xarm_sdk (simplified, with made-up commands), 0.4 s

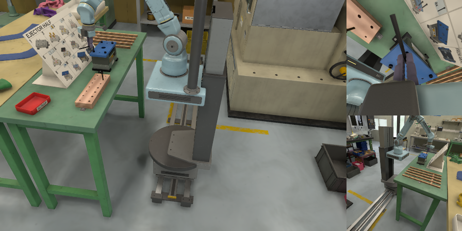R 529 42 979, 4 7 -100, 87 -50 0, 5. Base. Camera -91 1323 1597, 8 -77 -63, -99 -14 4
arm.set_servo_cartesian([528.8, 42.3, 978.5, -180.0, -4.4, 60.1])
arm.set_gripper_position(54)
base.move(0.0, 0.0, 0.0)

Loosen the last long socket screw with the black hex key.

arm.set_servo_cartesian([529.2, 45.8, 974.8, -180.3, 1.0, 63.7])
arm.set_gripper_position(1)
base.move(0.0, -0.2, 0.0)
